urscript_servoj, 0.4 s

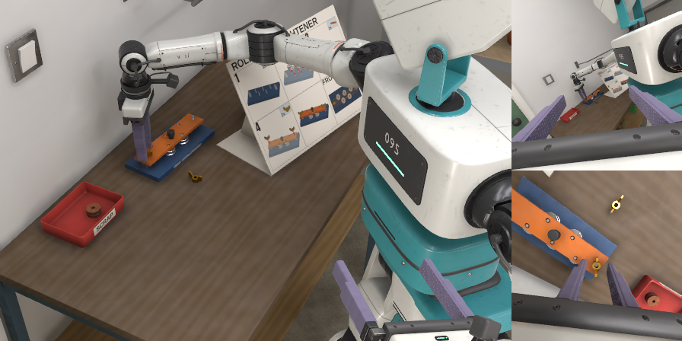R joints 60 66 -58 60 -102 88 -164, 471 -582 72, 0 0 -100, 42 91 0, 42. L joints -1 57 32 114 -28 91 -65, 288 242 405, -8 -99 -7, -97 9 -23, 128. Torso joints 382. Base. Camera 701 837 1157, -27 -73 -63, -94 34 0
servoj([1.0550, 1.1511, -1.0202, 1.0524, -1.7840, 1.5379, -2.8618]) # right
rq_move(172) # right
servoj([-0.0104, 0.9894, 0.5511, 1.9950, -0.4960, 1.5918, -1.1358]) # left
rq_move(0) # left
set_torso([0.382])
set_base([0.000, 0.000, 0.0000])

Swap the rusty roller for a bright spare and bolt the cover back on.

servoj([1.0472, 1.1450, -1.0221, 1.0421, -1.7835, 1.5268, -2.8657]) # right
rq_move(200) # right
set_base([0.000, 0.000, 0.0003])
